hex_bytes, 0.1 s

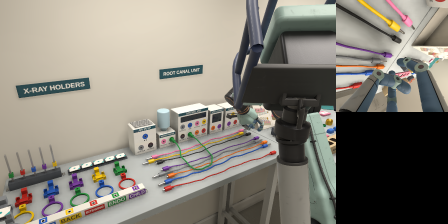R 429 490 1018, 53 80 29, 70 -60 38, 31, tips 0 28 102, 19 10 147, -18 10 147. Base. Camera 553, -1 36 93, 100 2 0

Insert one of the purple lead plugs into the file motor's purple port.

7FE7FE81D800800800C88800800800800800800800800800800800800
